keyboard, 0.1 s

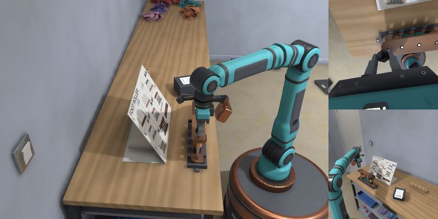R 144 772 941, 0 100 0, 0 0 100, 31. Base. Camera 1824, 0 58 81, 100 0 0

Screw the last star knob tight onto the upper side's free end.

> f3 w3 q2 x10
